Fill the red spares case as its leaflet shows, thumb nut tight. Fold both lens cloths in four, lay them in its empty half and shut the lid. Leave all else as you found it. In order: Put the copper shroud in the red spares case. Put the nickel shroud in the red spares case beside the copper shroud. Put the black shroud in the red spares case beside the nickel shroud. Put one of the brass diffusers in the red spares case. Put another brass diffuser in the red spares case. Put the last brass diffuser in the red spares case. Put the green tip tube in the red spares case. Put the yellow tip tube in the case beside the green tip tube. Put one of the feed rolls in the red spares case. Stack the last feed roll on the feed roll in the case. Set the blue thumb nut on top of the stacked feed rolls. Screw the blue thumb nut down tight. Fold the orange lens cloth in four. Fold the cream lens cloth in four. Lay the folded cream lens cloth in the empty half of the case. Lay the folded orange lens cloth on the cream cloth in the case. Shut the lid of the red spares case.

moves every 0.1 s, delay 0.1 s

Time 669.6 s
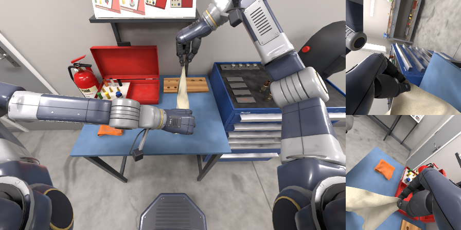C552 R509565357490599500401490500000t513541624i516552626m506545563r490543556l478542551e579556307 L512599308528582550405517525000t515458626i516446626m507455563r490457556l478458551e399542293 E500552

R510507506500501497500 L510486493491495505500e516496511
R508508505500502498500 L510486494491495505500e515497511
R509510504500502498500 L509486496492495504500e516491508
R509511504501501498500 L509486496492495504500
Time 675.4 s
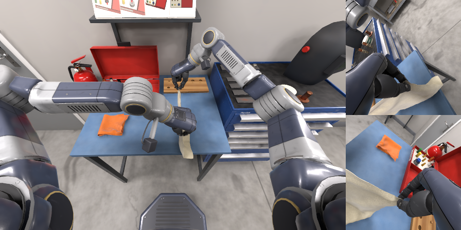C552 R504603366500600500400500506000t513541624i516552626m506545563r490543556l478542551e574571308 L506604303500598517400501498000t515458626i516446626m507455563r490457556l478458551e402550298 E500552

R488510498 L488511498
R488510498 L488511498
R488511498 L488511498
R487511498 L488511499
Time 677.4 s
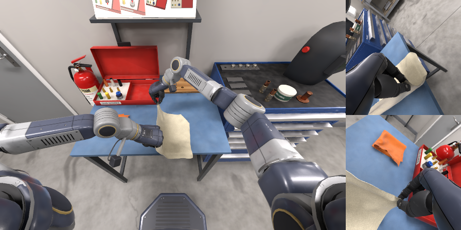C552 R477627366500600500400500506000t513541624i516552626m506545563r490543556l478542551e555580310 L479628303501599517400501498000t515458626i516446626m507455563r490457556l478458551e380565273 E500552

hold
hold
hold
hold
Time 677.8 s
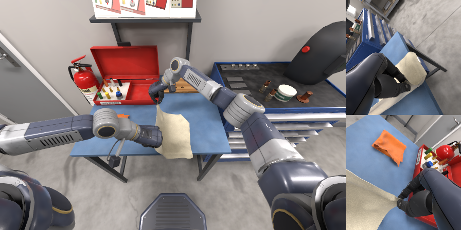C552 R477627366500600500400500506000t513541624i516552626m506545563r490543556l478542551e555580310 L479628302500599517400501498000t515458626i516446626m507455563r490457556l478458551e380565273 E500552

hold
R502499499 L501499499
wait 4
L501500499
hold
hold
hold
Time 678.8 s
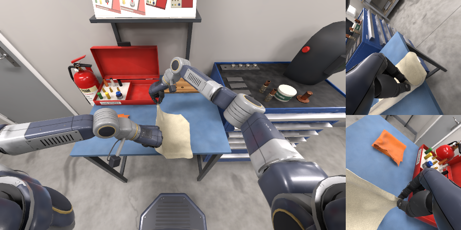C552 R478627366500600500400500506000t514541624i516552626m506545563r490543556l478542551e555580310 L479628303500599517400501498000t515458626i516446626m507455563r490457556l478458551e380565273 E500552

hold
L501499499
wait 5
R504491498 L504492499e503491506
R507483498 L508484499e506489510
R509480499 L509480499
R509480499 L509481499
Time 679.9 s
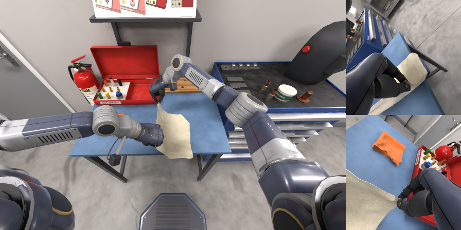C552 R479622365500600500400500506000t514541624i516552626m506545563r490543556l478542551e558578310 L481624303500599517400501498000t515458626i516446626m507455563r490457556l478458551e381561275 E500552

R509481499 L509481499
R508481499 L508481499
R508481499 L508481499
R508480499 L508482499
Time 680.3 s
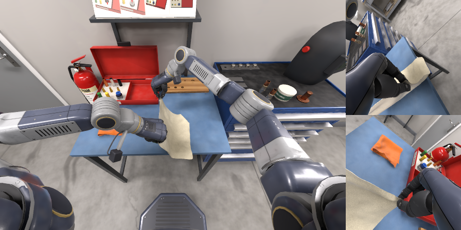C552 R482615366500600500400500506000t514541624i516552626m506545563r490543556l478542551e559576311 L484616303500598517400501498000t515458626i516446626m507455563r490457556l478458551e383558278 E500552

R507480499 L507481499e505486506
R505480499 L505480499e504487504
R504480498 L503480499
R503479498 L503480499
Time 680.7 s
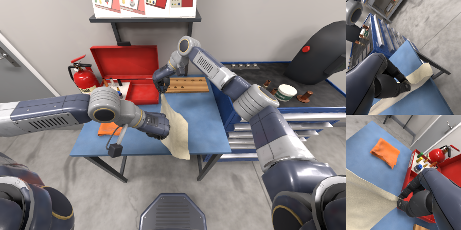C552 R485607366500600500400500506000t514541624i516552626m506545563r490543556l478542551e561572311 L486608303500598517400501498000t515458626i516446626m507455563r490457556l478458551e384553280 E500552

R503479499e500485502 L503480499
R503479499 L504480499
R504479499 L504480499
R504480499 L503480499
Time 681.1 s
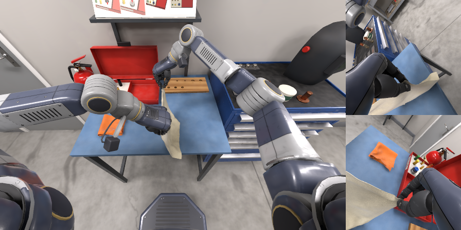C552 R486598366500600500400500506000t514541624i516552626m506545563r490543556l478542551e562566312 L488599303501598517400501498000t515458626i516446626m507455563r490457556l478458551e386550281 E500552

R502480499 L501480499e504499503
R499480498 L500480499e503505504
R498481498 L499481499e502504503
R498480499 L498481499
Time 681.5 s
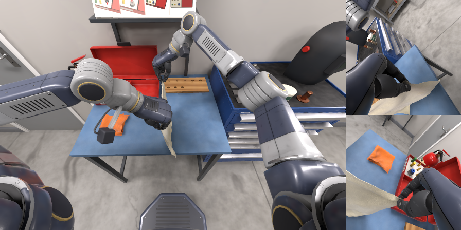C552 R486588366500600500400500506000t514541624i516552626m506545563r490543556l478542551e560561312 L488590303501598517400501498000t515458626i516446626m507455563r490457556l478458551e386549282 E500552

R499480499 L498481499
R499482498 L499482499500500501500e503499504
R500489498 L500489499
L501496499
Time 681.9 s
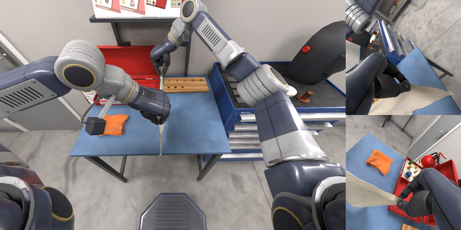C552 R486581366500600500400500506000t514541624i516552626m506545563r490543556l478542551e558557313 L487583303500598517400501498000t515458626i516446626m507455563r490457556l478458551e387548282 E500552

hold
hold
hold
hold
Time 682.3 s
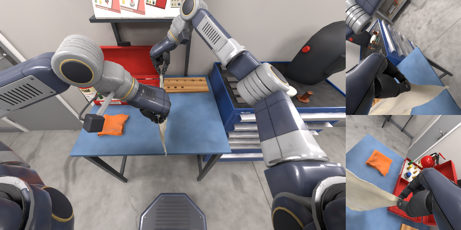C552 R486580366500600500400500506000t514541624i516552626m506545563r490543556l478542551e558556313 L487582303500599517400500498000t515458626i516446626m507455563r490457556l478458551e387548283 E500552

hold
hold
hold
hold
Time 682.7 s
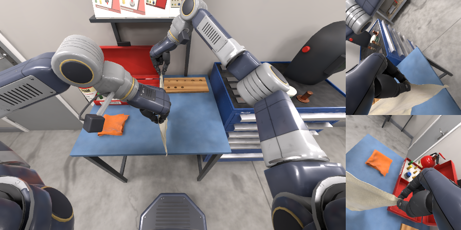C552 R486580366500600500400500506000t514541624i516552626m506545563r490543556l478542551e558556313 L487582303500599517400500498000t515458626i516446626m507455563r490457556l478458551e387548283 E500552

hold
hold
hold
hold
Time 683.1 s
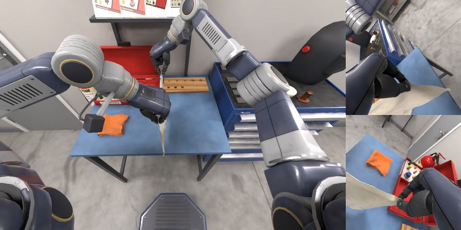C552 R486580366500600500400500506000t514541624i516552626m506545563r490543556l478542551e558557313 L487582303500599517400500498000t515458626i516446626m507455563r490457556l478458551e387548283 E500552

hold
hold
hold
hold
